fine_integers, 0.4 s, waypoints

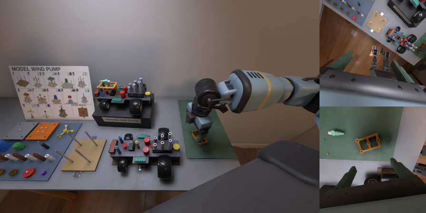R 408 -268 102, 0 0 -100, -100 8 0, 99. L 367 225 464, 0 0 -100, 0 -100 0, 110. Base. Head -20 45. Camera 190 -28 535, 66 -24 -71, -34 -94 0
40808,-26771,10228,21307,-23038,-25,9871,36680,22517,46393,31412,6,2,11000,0,0,0,-3484,7847

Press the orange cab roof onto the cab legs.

40475,-32096,4626,22084,-22354,35,9872,36675,22490,46388,31416,8,2,11000,5,0,0,-3481,7841
